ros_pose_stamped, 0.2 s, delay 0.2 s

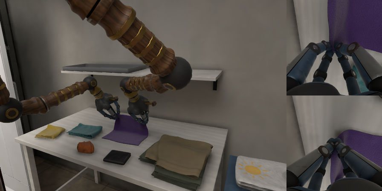R 754 -120 107, 50 -8 -86, -61 68 -41, 1, tips 0 -7 182, 9 1 183, 3 13 182, -12 0 181. L 744 94 106, 50 -21 -84, -66 -72 -21, 2, tips 0 11 180, 14 -5 181, 1 -10 183, -12 4 182. Base. Camera -216 -629 545, 85 45 -25, 46 -89 -3
right_pose: {position: {x: 0.7539, y: -0.1203, z: 0.1067}, orientation: {x: -0.378, y: 0.888, z: -0.139, w: 0.222}}
right_gripper: {position: 0.0007}
right_thumb: {thumb_x: 0.0000, thumb_y: -0.0073, thumb_z: 0.1824}
right_index: {index_x: 0.0091, index_y: 0.0015, index_z: 0.1831}
right_middle: {middle_x: 0.0028, middle_y: 0.0131, middle_z: 0.1824}
right_ring: {ring_x: -0.0121, ring_y: 0.0001, ring_z: 0.1812}
left_pose: {position: {x: 0.7442, y: 0.0936, z: 0.1064}, orientation: {x: -0.885, y: 0.373, z: -0.280, w: 0.001}}
left_gripper: {position: 0.0018}
left_thumb: {thumb_x: 0.0000, thumb_y: 0.0111, thumb_z: 0.1802}
left_index: {index_x: 0.0143, index_y: -0.0045, index_z: 0.1811}
left_middle: {middle_x: 0.0013, middle_y: -0.0103, middle_z: 0.1827}
left_ring: {ring_x: -0.0118, ring_y: 0.0038, ring_z: 0.1816}
base: {forward: 0.0000, left: 0.0000, turn_left: 0.000}

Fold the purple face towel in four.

right_pose: {position: {x: 0.7307, y: -0.1203, z: 0.1059}, orientation: {x: -0.376, y: 0.879, z: -0.150, w: 0.251}}
right_gripper: {position: 0.0000}
right_thumb: {thumb_x: 0.0000, thumb_y: 0.0163, thumb_z: 0.1699}
right_index: {index_x: -0.0228, index_y: 0.0004, index_z: 0.1642}
right_middle: {middle_x: -0.0002, middle_y: -0.0179, middle_z: 0.1623}
right_ring: {ring_x: 0.0164, ring_y: 0.0001, ring_z: 0.1627}
left_pose: {position: {x: 0.7191, y: 0.0943, z: 0.1056}, orientation: {x: -0.876, y: 0.372, z: -0.306, w: 0.020}}
left_gripper: {position: 0.0000}
left_thumb: {thumb_x: 0.0000, thumb_y: -0.0076, thumb_z: 0.1688}
left_index: {index_x: -0.0146, index_y: 0.0004, index_z: 0.1632}
left_middle: {middle_x: -0.0004, middle_y: 0.0200, middle_z: 0.1640}
left_ring: {ring_x: 0.0167, ring_y: 0.0000, ring_z: 0.1629}
base: {forward: 0.0001, left: -0.0001, turn_left: 0.000}
